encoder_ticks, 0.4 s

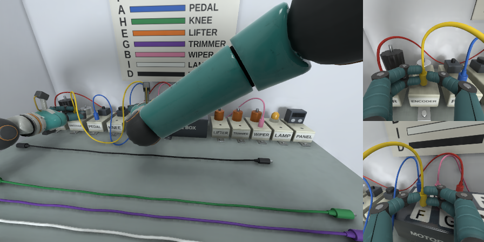R joints 89 10 -109 58 -3 -64 -143, 698 42 898, 99 5 -12, 5 -100 -1, 6, tips 0 -13 130, 12 8 131, -12 11 131. L joints 74 48 -105 55 -62 -34 -103, 748 308 867, 97 -20 -15, -22 -97 -7, 6, tips 0 13 129, 12 -10 130, -12 -12 130. Torso joints 477. Base. Head -7 25. Camera 198 -11 1063, 90 -11 -42, -12 -99 0
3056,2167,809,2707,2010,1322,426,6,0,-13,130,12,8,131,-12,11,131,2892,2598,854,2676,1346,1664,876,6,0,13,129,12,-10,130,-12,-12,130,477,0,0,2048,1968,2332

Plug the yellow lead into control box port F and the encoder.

3038,2144,802,2656,2001,1344,432,0,0,4,118,12,-7,121,-12,-5,121,2877,2569,852,2624,1312,1666,919,0,0,-3,118,12,2,123,-12,3,122,476,0,0,2048,1970,2332
